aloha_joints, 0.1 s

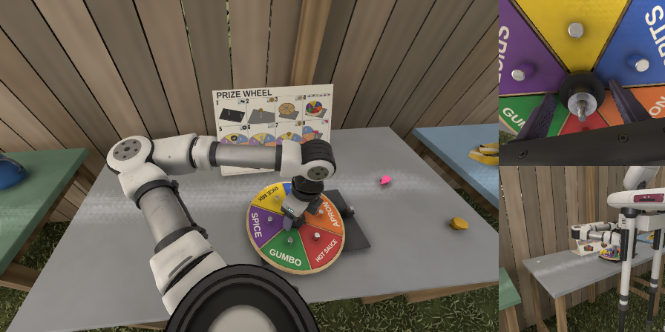R joints -39 94 81 141 81 93 35, 494 -159 63, 0 0 -100, 67 -74 0, 72. Torso joints 576. Base. Camera 249 -7 547, 68 -6 -73, -9 -100 0
[-0.682, 1.635, 1.419, 2.467, 1.407, 1.616, 0.615, 0.65, 0.576, 0.000, 0.000, 0.000]

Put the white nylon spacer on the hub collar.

[-0.683, 1.669, 1.331, 2.446, 1.319, 1.647, 0.624, 0.65, 0.576, 0.000, 0.000, 0.000]
